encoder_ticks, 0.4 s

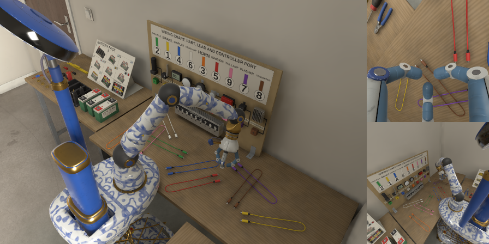R joints 22 33 -17 91 -10 72 -49, 379 -305 175, -39 -11 -91, 87 27 -41, 22, tips 0 -19 132, 17 10 132, -17 10 133. Torso joints 525. Base. Camera -415 -755 1236, 56 50 -66, 67 -74 1
2295,2425,1858,3082,1931,2871,1486,22,0,-19,132,17,10,132,-17,10,133,525,0,0,2048

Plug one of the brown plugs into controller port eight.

2391,2656,1837,2861,1981,2913,1537,23,0,-19,132,17,10,132,-17,10,132,525,0,0,2048
